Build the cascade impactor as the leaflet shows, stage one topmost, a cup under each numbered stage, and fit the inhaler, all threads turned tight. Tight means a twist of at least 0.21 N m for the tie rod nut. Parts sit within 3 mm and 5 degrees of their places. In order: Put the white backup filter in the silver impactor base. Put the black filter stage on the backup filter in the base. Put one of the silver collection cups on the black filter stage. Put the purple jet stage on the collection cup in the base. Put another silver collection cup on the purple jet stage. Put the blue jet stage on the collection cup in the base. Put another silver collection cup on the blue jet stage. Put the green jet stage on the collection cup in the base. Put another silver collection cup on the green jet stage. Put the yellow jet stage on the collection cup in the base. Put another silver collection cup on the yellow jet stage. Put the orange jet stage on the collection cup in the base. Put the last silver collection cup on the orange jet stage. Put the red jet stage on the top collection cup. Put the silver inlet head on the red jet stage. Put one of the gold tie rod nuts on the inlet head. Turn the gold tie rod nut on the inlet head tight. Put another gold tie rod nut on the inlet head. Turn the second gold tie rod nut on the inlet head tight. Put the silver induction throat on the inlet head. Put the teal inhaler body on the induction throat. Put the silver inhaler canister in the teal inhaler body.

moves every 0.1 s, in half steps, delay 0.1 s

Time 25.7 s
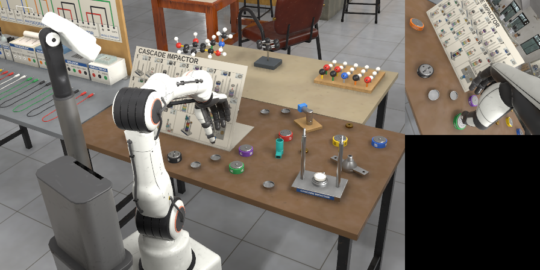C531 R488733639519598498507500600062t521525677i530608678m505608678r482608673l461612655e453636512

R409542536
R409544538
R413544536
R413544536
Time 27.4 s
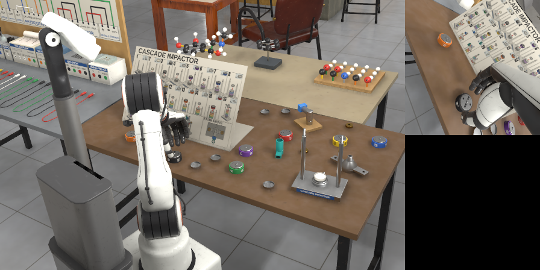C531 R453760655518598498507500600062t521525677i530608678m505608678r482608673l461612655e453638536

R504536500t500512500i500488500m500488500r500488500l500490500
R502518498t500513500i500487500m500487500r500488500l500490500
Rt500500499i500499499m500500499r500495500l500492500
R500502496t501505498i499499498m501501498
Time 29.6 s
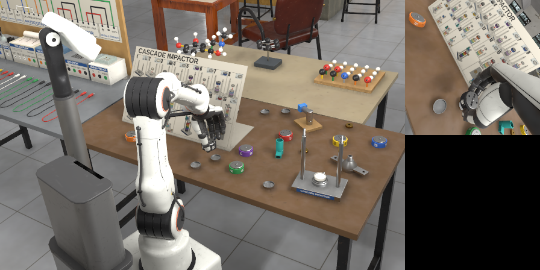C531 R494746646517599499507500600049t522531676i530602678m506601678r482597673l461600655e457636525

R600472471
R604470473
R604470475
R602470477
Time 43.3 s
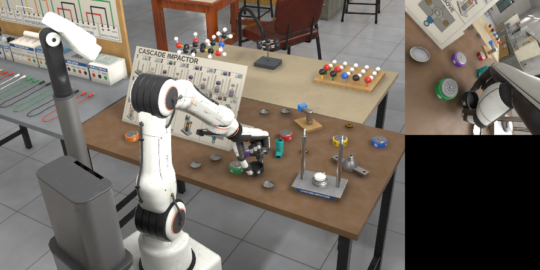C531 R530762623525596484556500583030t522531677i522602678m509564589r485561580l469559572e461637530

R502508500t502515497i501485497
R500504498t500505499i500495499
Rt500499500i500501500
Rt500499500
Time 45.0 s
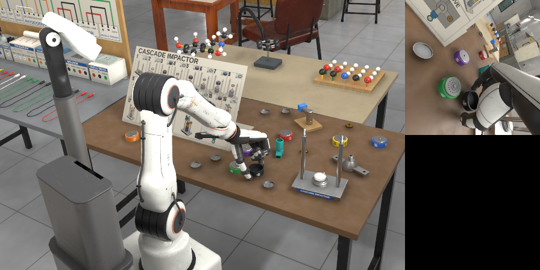C531 R530763623531593479556500583045t522520677i522612678m509562605r486557592l470555584e462637534

R494502504484500475500
R494502504484500475500
R494504502482500475500
R494504504482500473500
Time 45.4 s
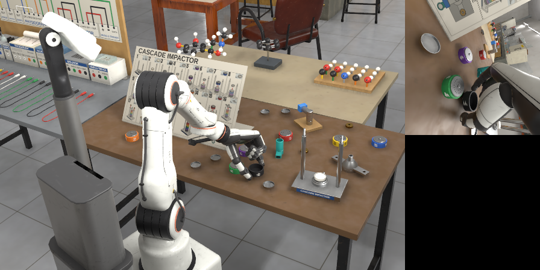C531 R530764624548582468556500583045t522520677i522612678m509562605r486557594l469555585e462639541

R496506502482500473500
R496506502484500475500
R496504502487500481500
R496502500491500487500
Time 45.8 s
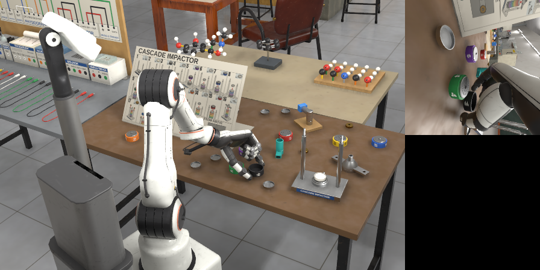C531 R529764624562567459556499583045t522520677i522612678m509562605r486557594l469555585e461643552

R498500498494500494500
hold
hold
hold
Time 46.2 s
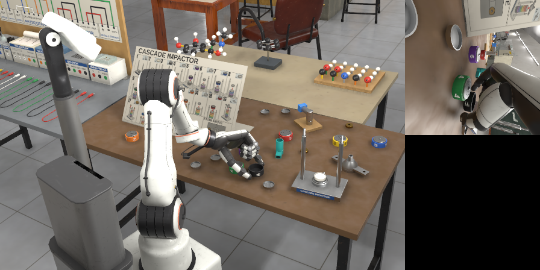C531 R529764624565563457556500583045t522520677i522612678m509562605r486557594l469555585e461643553

hold
R504500496498500498500t500503500i500498500
R508500495t500508499i500493499m500500498r500500498l501501498
Rt500505500i500495500m500500501r500499500l501500500
Rt500509500i500492500m500500501r500500501
R500498498t500510501i500490501
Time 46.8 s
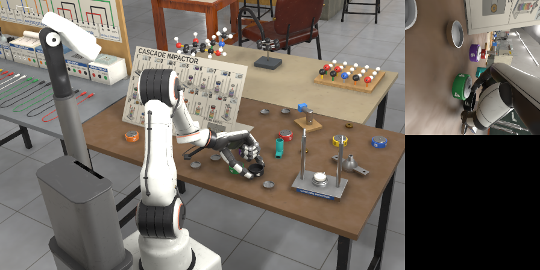C531 R530764624565562456556500583037t522526676i522607678m509562605r486557593l470556584e461644554

Rt500510500i500489500
Rt500501499i500497499
Rt501508498i501490498m500500497r500500497l500501497
Rt502517496i502484496m500499495r500500496l501500496
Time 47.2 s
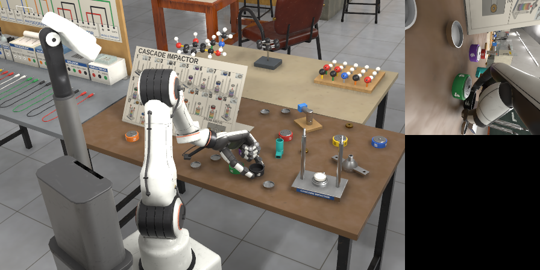C531 R530764624565562456556500583032t521529677i522603678m509562606r486557594l470555585e461644554

Rt501520496i502482496r500500496l501500496
Rt501522496i502480496m500500495r500500496l501501496
Rt501521496m500500495r500500496l501501496
Rr500500496
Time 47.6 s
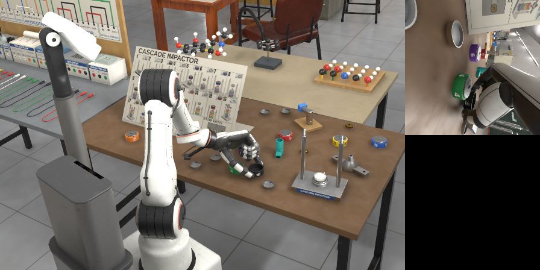C531 R530764624565562456556500583029t521531676i522602678m509561599r486557589l470556579e461644554

Rm500500496r500501496l500501497
Rm500500496r500501496l500501497
hold
Rm500501496r499501496l500501497
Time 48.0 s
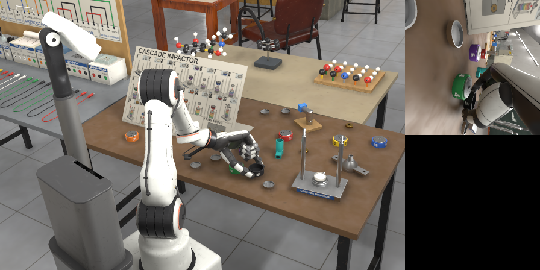C531 R530764624565562456556500583029t521531676i522602678m509561594r487558584l470558575e461644554

hold
hold
R500494498m500502498r500502499l500501499
R500488498
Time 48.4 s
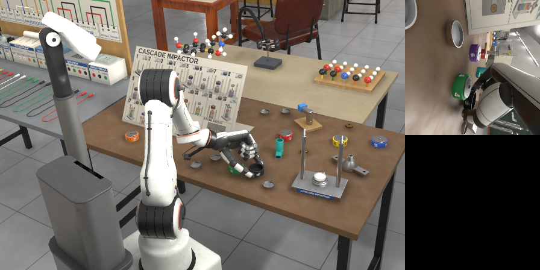C531 R530764624565562456556500583030t521531676i522602678m509563591r486558581l469559573e461643554

R502482496506500506500
R502480496511500515500r499502499
R504480494515500521500
R504482494516500527500
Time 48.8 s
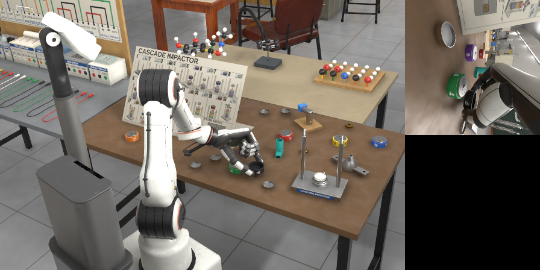C531 R530761624561568460556499583031t522531676i522602678m509564589r486561580l469559572e461640546

R506486494520500529500
R506488494520502529500
R507490492520502529500
R506490494520500529500
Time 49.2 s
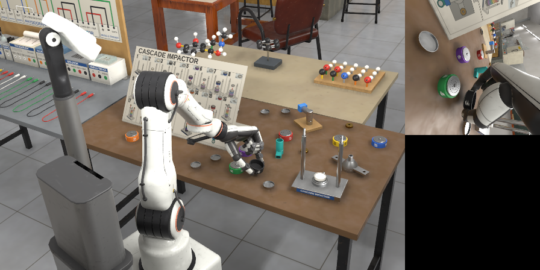C531 R530760623544585470556500583031t521531676i521602678m509564589r485561580l469559572e461638535

R507492492520500529500
R507492492520500527500
R506492494518500525500
R506494494516500523500
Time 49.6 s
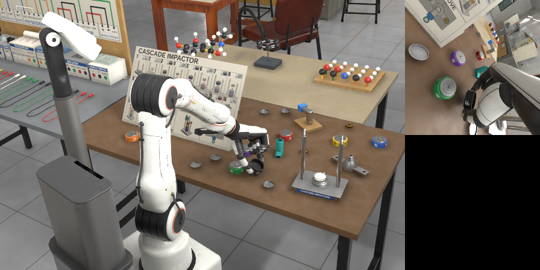C531 R531759623525595483556500583031t521531676i521602678m509564589r485561580l469559572e460637528

R506496496515500519500
R504496494513500517500
R504496496511502517500
R504498496509502515500
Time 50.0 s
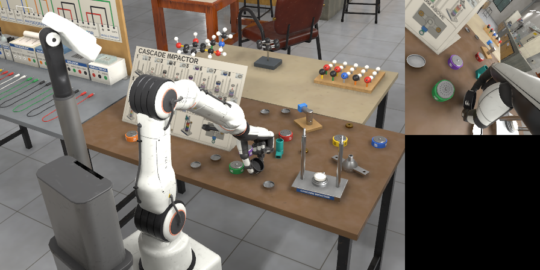C531 R531758622511599493556500583031t521531676i521602678m509564589r485561580l469559572e461636526

R502498496509500515500
R502498494511500515500
R504496496511500515500
R504498496511500515500
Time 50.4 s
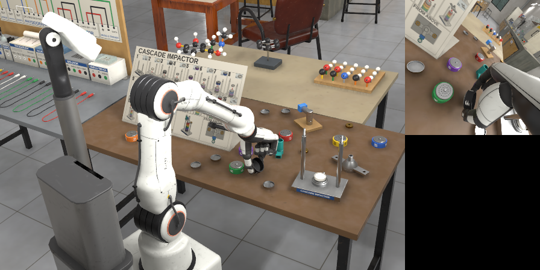C531 R532758622501600500556500583031t521531676i521602678m509564589r485561580l469559572e462636526

R504498496513500519500
R504500494514500523500
R506498494518500525500
R506498494520500527500
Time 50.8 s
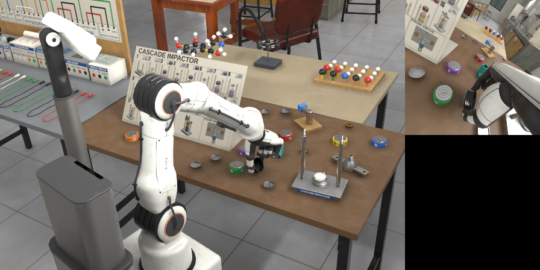C531 R532758622483598511556500583031t521531676i521602678m509564589r485561580l469559572e465637528

R506500494520500529500
R506502494520500529500
R506504494518500529500
R506508494520502529500
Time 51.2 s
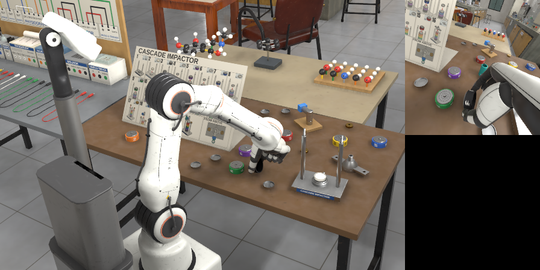C531 R532758622465591523556500583031t521531676i521602678m509564589r485561580l469559572e474639531

R506508494518502527500
R504506496513500521500
R502504496509500513500
hold
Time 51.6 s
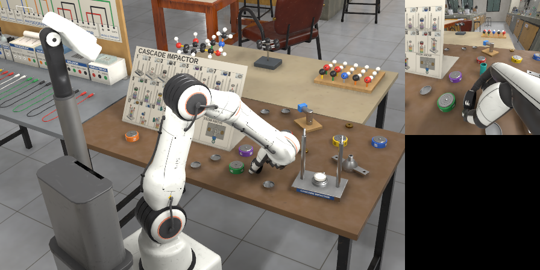C531 R533759622450580533556500583031t521531676i521602678m509564589r485561580l469559572e483642533

R500498498502500502500
hold
hold
R498504498
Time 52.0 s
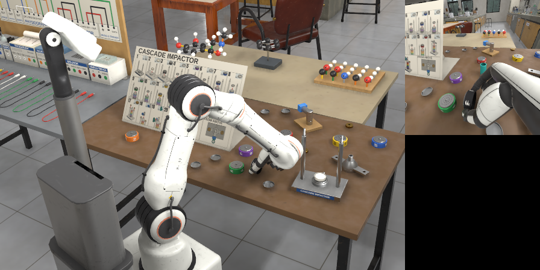C531 R533759622449579535556500583031t521531676i521602678m509564589r485561580l469559572e483642534

R498510498
R498510500
R498504500t501515497i502485497
Rt500505499i500495499
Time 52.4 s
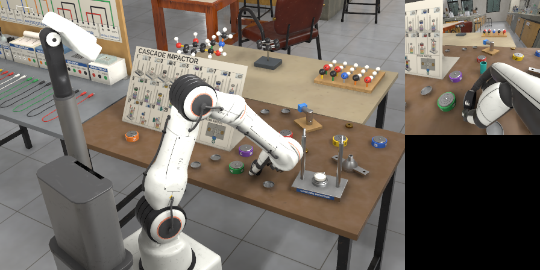C531 R532761622449579535556500583031t521531676i521602678m509564589r485561580l469559572e484642534

R500498498t500499500i500501500
Rt500499500i500501500
Rt500498500i500502500
Rt500498500i500502500
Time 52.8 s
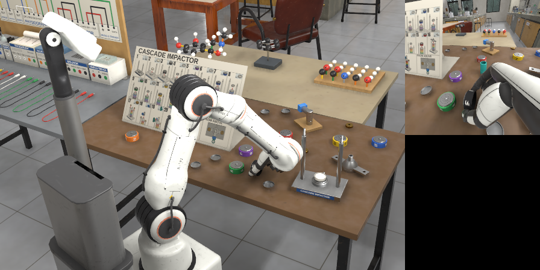C531 R533761622449579535556500583034t521529676i521604678m509564589r485561580l469559572e485642534

Rt500495500i500506500m500499502r500499502l500499502
Rt500492500i500508500m500499508r500500505l500500504
Ri500506500m500499508r500499506l500498505
Rt501497500m500500509r501495506l501497508
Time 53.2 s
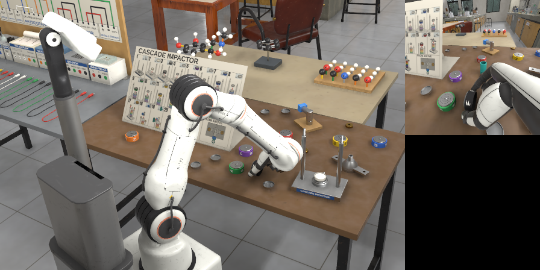C531 R533761622449579535556500583043t521523676i521611678m509563594r486560583l468559575e485642534

Rm500499508r500496506
Rm500499507r500499506l501500504
R498498498498500498500r500501505l501500502
R498498500495500492500m500500502r500500503l501500502
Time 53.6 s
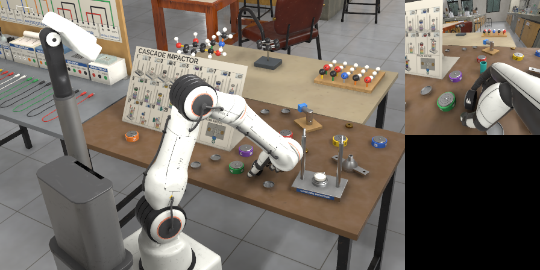C531 R533761622449579535556500583044t522521676i521612678m509562604r486557591l469556582e484642534

R496496502489500485500r500500502
R492494503485500479500l500499502
R492494503482500473500r500500501
R492494503480500469500
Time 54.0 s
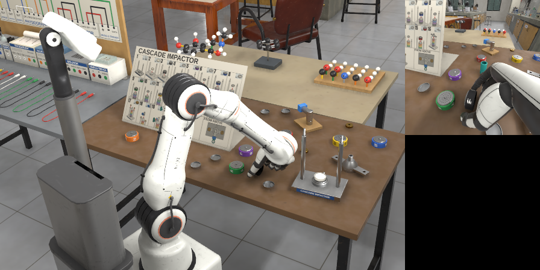C531 R532761622462589525556501583044t522521676i521612678m509562605r486557593l469555585e476640532

R492494503480500471500l501500500
R490494503480500471500
R492494503480500471500
R494496504482500473500
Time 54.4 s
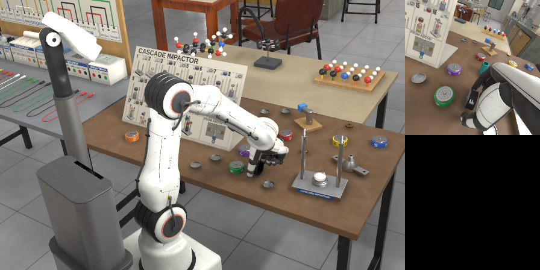C531 R532761622480597513557501582044t522521676i521612678m509562605r486557594l470555585e467637529

R494498502484498477500
R494498502487498479500
R496498502489500483500
R496498504491500485500
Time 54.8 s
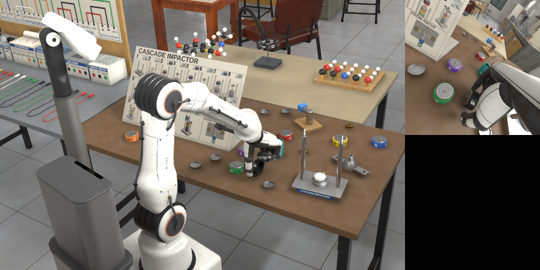C531 R532761622498600501557500582044t522521676i521612678m509562605r486557594l470555585e463637528

R496498502491500487500
R496500500491500487500
R496500502491500487500
R496500502491500487500
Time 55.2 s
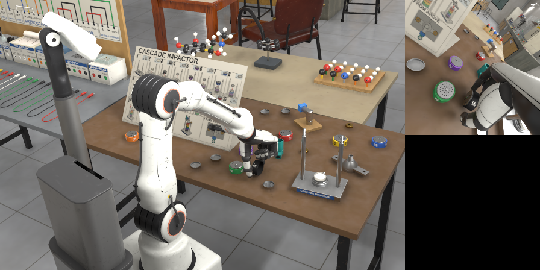C531 R531761623507600495557500582044t522521676i521612678m509562605r486557594l470555585e462637528

R496500502491500485500
R496500500491500485500
R496500500489500483500
R496500502485500479500
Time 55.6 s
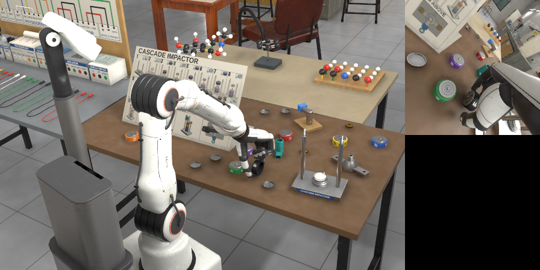C531 R531761623517598488557500582044t522521676i521612678m509562605r486557594l470555585e461637529

R494500504482500475500
R494500506482500473500
R494502504480498471500
R494504504480498469500
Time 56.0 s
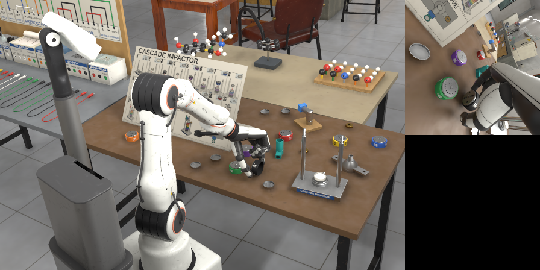C531 R530761623535591476557500582044t522521676i521612678m509562605r486557594l470555585e461637534

R494504504480500469500
R496504504480500471500
R494506504478500470500
R494508502478500470500
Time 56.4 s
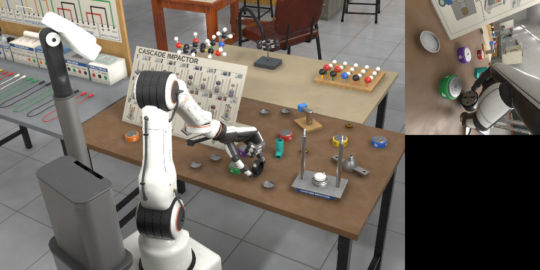C531 R530761624556574462557499582044t522521676i521612678m509562605r486557594l470555585e461640545

R494508502480500473500
R496506500483500479500
R498504498489500485500
R500502496495500492500
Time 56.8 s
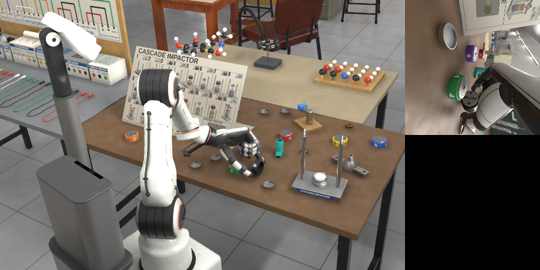C531 R530761624566560455557499582044t522521676i521612678m509562605r486557594l470555585e460644554

R500500496
hold
hold
R502498498498496502500t500501500i500499500
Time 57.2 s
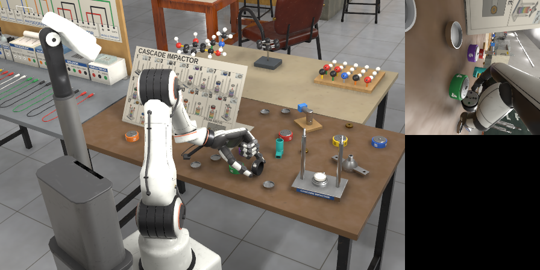C531 R530762624568557454556499583044t522521676i521612678m509562605r486557594l470555585e460644555

R504498498498494502500t500506500i501495500m500500499r500500499l500500499
R502498498500496500500t500503500i500497500m500500501r500501500l500501500
Rt500507500i500493500r500501500l500501500
R500498498t500510500i500490500m500500501r500500501l500500501
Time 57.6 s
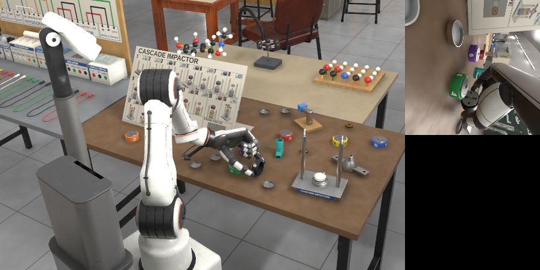C531 R530762624569557456554500584038t522525676i521608678m509562605r486558594l470556585e460644554

Rt500511500i500487500
Rt500511500i500496500
Rt500505499i500493498m500500499r500500499l501500499
Rt501512497i502485496m500499495r500500496l501500496
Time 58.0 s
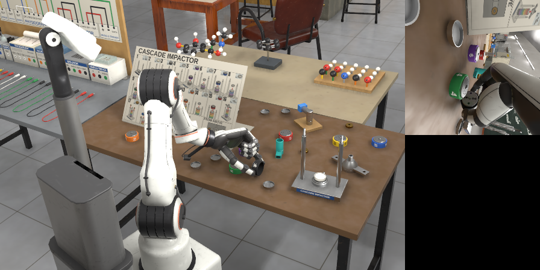C531 R530761624569557456554500584030t521532677i521604679m509562605r486557594l470555585e460644554

Rt502517496i503477495
Rt502519496i503480496m500500495r500500496l501501496
Rt501521496i502480496m500500495r500500496l501501496
Rt502521496r500500496
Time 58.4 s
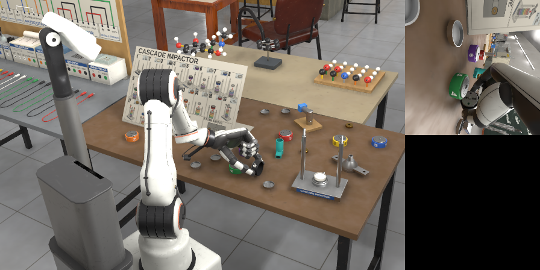C531 R530761624569557456554500584029t521531677i522601678m509562599r486557589l470556580e460644554

Rm500500496r500501496l500501497
Rm500500496r500501496l500501497
hold
Rm500500496r499501496l500501497
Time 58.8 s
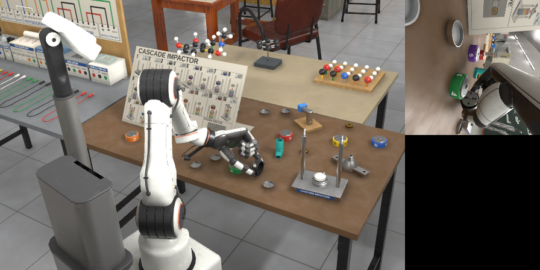C531 R530762624569557456554500584029t521531677i521601678m509561594r487558584l470558576e460644554

hold
Rm500501497r499501497l500501497
R500494498
R500488498502500502500m500502498r500502498l500501498
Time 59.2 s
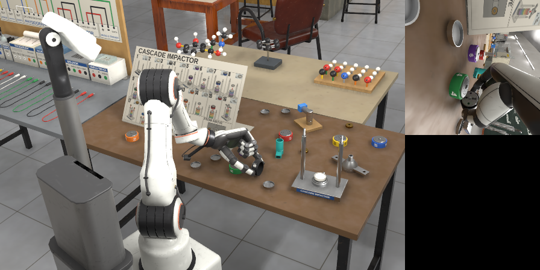C531 R530761624569557456554500584030t522531677i521601678m509562590r486558581l469559573e460644554

R502484498505500508500
R504484496509500515500
R504484494515500521500
R505486492518500527500
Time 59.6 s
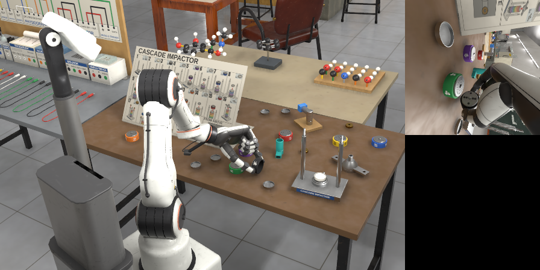C531 R531759624563566460554500584030t522531677i521601678m509564589r486560580l469560572e461641547

R505488492520500529500
R504492494520500529500
R506494494518502529500
R507494492518502529500
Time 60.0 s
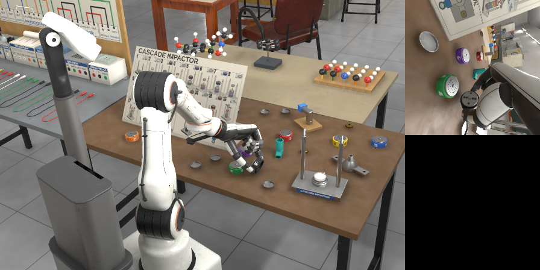C531 R531758624546583470554501584030t522531677i521601678m509564589r486560580l469560572e461638536

R507496492520500529500
R507496492520500529500
R506496494518500527500
R504498494516500525500
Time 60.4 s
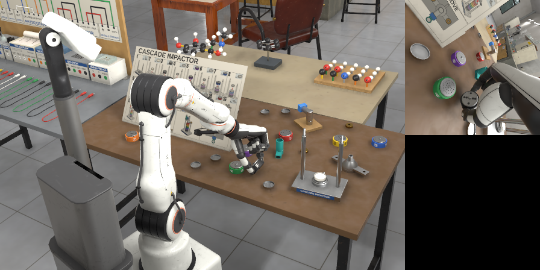C531 R531759623527595482554501584030t522531677i521601678m509564589r486560580l469560572e461637529

R504498494515500521500
R506498496513502519500
R504500496511502517500
R502500496509500515500
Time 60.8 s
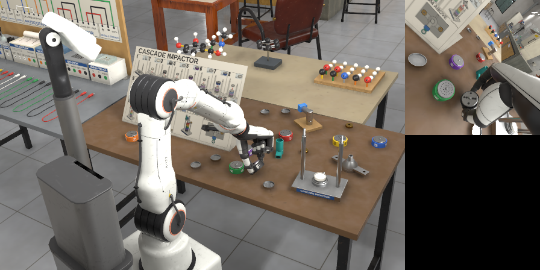C531 R531759623513599491554501584030t522531677i521601678m509564589r486560580l469560572e461637527

R502500494509500515500
R504498496511500515500
R504500496511500515500
R502500496509500515500
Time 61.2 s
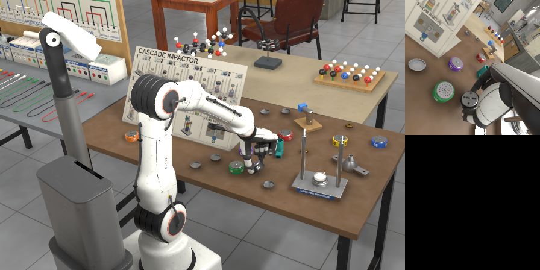C531 R531759623501600499554500584030t522531677i521601678m509564589r486560580l469560572e462637527

R502500494511502519500
R504500494513502521500
R506502494514500523500
R506502496518500525500
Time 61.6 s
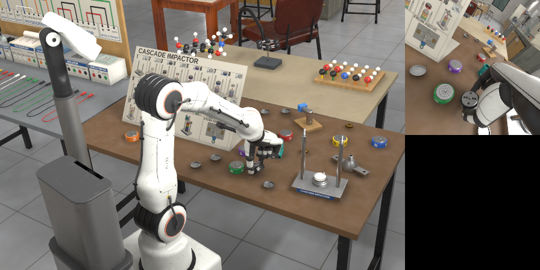C531 R532760622487599507554501584030t522531677i521601678m509564589r486560580l469560572e465637528

R506504494520500527500
R506504494520500529500
R506508494518500529500
R506512494518500529500
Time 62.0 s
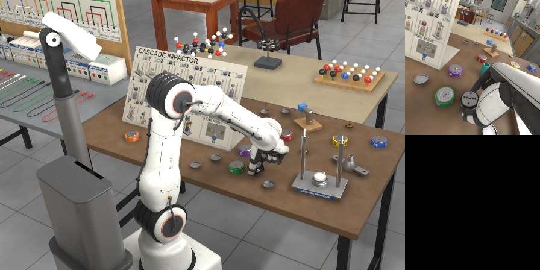C531 R532761622467592520554501584030t522531677i521601678m509564589r486560580l469560572e474639532

R504512494518500527500
R504510494514502523500
R502508496509502515500
R500502498504500506500
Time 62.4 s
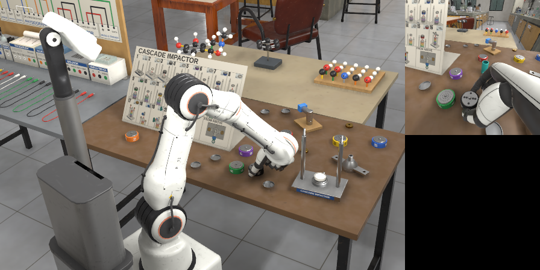C531 R532763622453583530554501584030t522531677i521601678m509564589r486560580l469560572e483642534

hold
R498498498
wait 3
R498498500
hold
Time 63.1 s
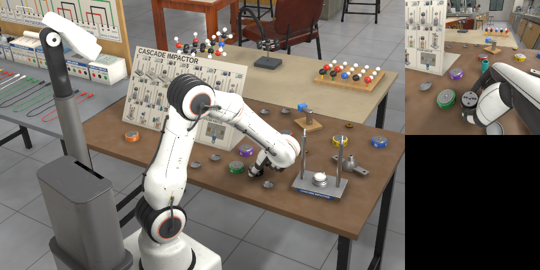C531 R532763622452583530554501584030t522531677i521601678m509564589r486560580l469560572e483642535

hold
R500504498
R500508498
R498508498t501520495r499501499
